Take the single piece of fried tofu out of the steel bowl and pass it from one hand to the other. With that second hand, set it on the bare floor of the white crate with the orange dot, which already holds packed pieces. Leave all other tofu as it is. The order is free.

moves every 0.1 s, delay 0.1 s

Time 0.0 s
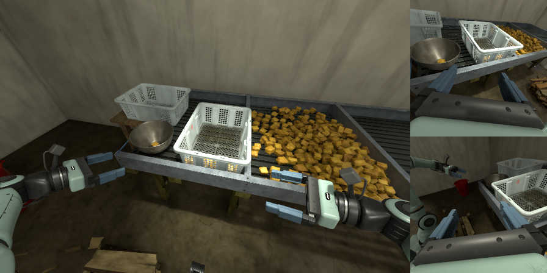C541 R543593301414526544545499589094e568571205 L421604332562539568574500432094e438567243

hold
R500498500 L500498500
R500493500e500493500 L500493500e497494497
R500485500e499485500 L500485500e496486495
R500477501e499478500 L500477501e495479495
R500471501e499476501 L500471501e497477495
R500470501e500476500 L501470501e497477496
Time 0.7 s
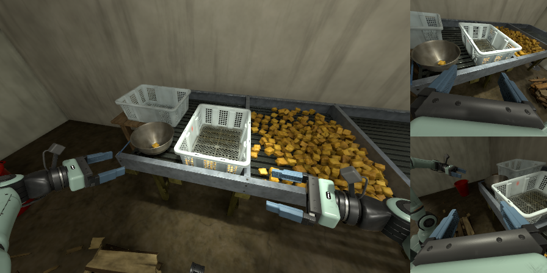C541 R543592302414526544545499589094e568570206 L421604333562539568574500432094e437566241

R501472500e500476500 L500472500e498477497
R501475500e500475501 L500475500e498476499
R500475501e500474501 L500474501e499475499
R500475501501500500500e500473501 L501475501501500500500e499474500
R500474501e500473501 L501474501e500474500
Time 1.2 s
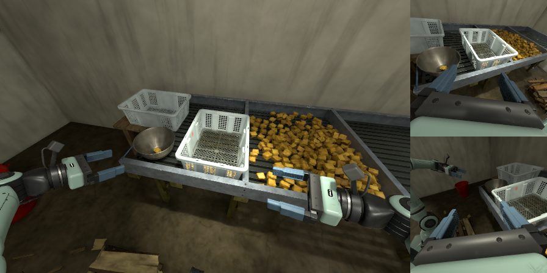C541 R543591302414526544545499589094e568571206 L421602333562539568574500432094e436567241

R501475501e500473501 L500475501e500474501
R500476501e500473501 L500476501e500475501
R500478500e500473501 L500478501e500475502
R500480500e500474500 L500481500e501476502
R500486499499500500500e500476500 L499486499499500500500e501478502
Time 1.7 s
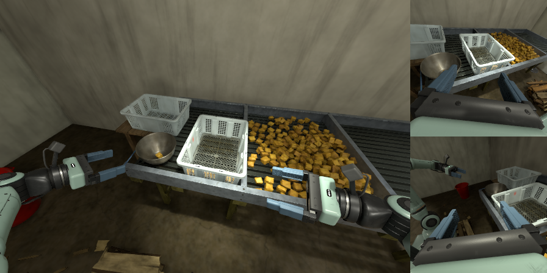C541 R543592302414526544545498589094e568571207 L421603334562538568574501432094e437568241

R500494499e500485500 L499494498
L500499498
R499502498
hold
R499497497
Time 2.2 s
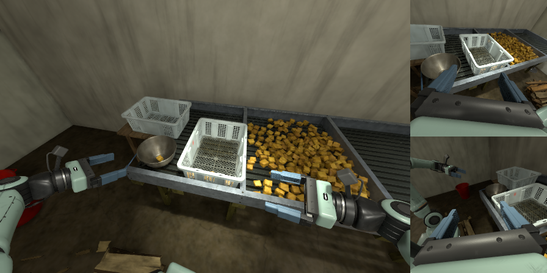C541 R543595302414526544545499589094e567571206 L421606332562539568574500432094e436569241

hold
L501500504500500500477
L499502507499499501500
L497506512497498503500
L496513527494497506500
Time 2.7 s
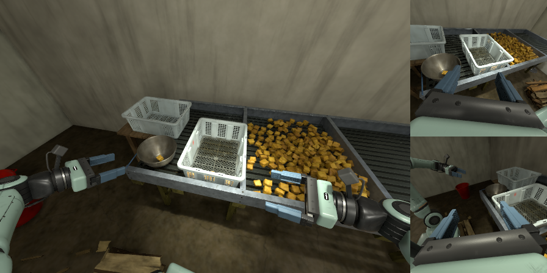C541 R543595302414526544545499589094e568571206 L421606333562539568574500433071e437569241

L494521541491496509500
L494528551488495511500
L492531554487494512500
L492533555488494513500
L492535555488494512500
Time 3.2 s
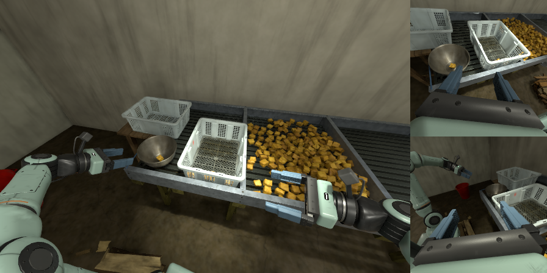C541 R543594302414526544545499589094e568571206 L418617354550559564578501438071e433570260

L493537554489494512500
L494538553489494511500
L495540551490494511500
L495541549490495510500
L496544548491495510500
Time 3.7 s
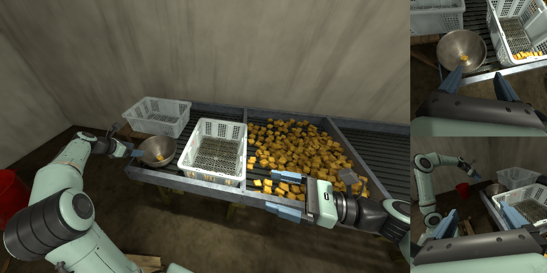C541 R543594302414526544545499589094e568571206 L415633375534576556583504444071e431576278

L496545546491496509500
L498548544492496508500
L499549542494496507500
L501552539495497506500
L501554536496497505500
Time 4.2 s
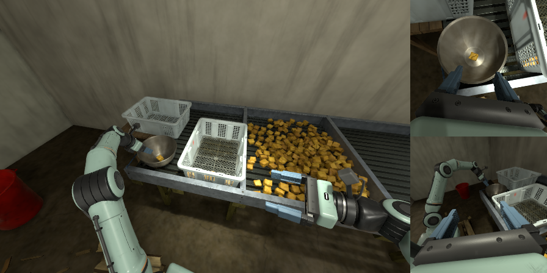C541 R543594302414526544545499589094e568571206 L414654396520586546585508448071e432590301

L503554531497498504500
L504552527498499503500
L503542520
L502531514
L501516507
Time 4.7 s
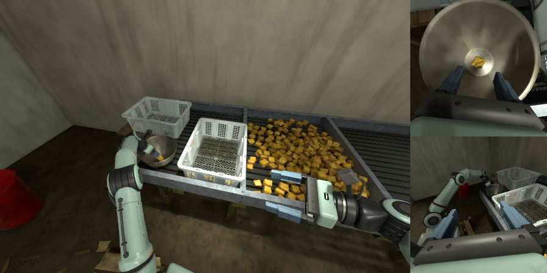C541 R543594302414526544545499589094e568571206 L415677410514590542586510450071e434609317

L501507503
hold
hold
hold
L501504501500500500497
L501511502500500500496
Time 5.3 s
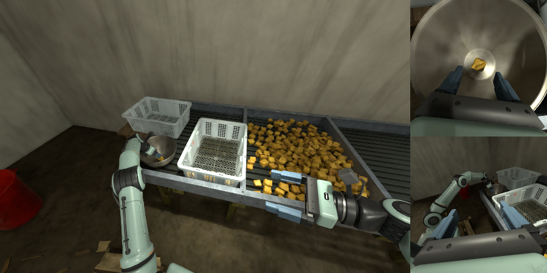C541 R543594302414526544545499589094e568571206 L416682412514589543586511450071e434612319

L502522505500501500500
L502529508500502500497
L503532510
L503531510500501500497
L503525510
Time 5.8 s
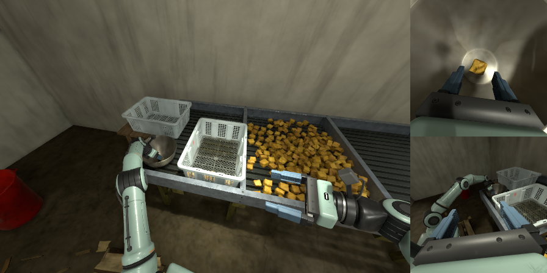C541 R543594302414526544545499589094e568571206 L417691415515589542585510448064e434620322

L503520509500501500497
L503515507
L502513505500500500497
hold
L500503501500500500497
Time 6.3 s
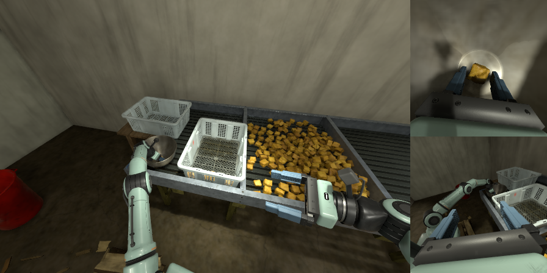C541 R543594302414526544545499589094e568571206 L418701418515590542584510448055e434631325

hold
L500500500500500500497
hold
L500500500500500500497
L500500500
